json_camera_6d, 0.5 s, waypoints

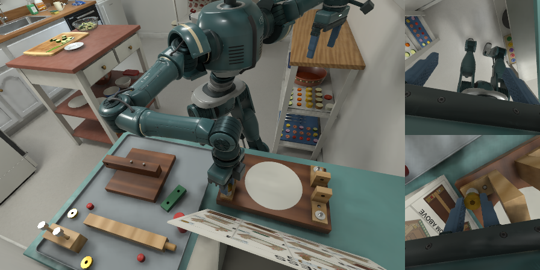R 71 145 585, 10 71 70, 56 -62 55, 26. L 411 -299 706, 10 70 70, -80 47 -36, 110. Base. Camera 613, -10 -70 -70
{"right": {"position": [0.071, 0.145, 0.585], "rotation": [-0.824, -0.335, 0.457, 0.558, -0.622, 0.550], "gripper": 0.026}, "left": {"position": [0.411, -0.299, 0.706], "rotation": [0.587, 0.532, -0.611, -0.804, 0.472, -0.362], "gripper": 0.110}, "base": [0.000, 0.000, 0.000]}

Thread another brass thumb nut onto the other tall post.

{"right": {"position": [0.073, 0.154, 0.594], "rotation": [-0.824, -0.334, 0.458, 0.558, -0.622, 0.550], "gripper": 0.000}, "left": {"position": [0.411, -0.299, 0.706], "rotation": [0.587, 0.532, -0.611, -0.804, 0.472, -0.362], "gripper": 0.110}, "base": [0.000, 0.000, 0.000]}
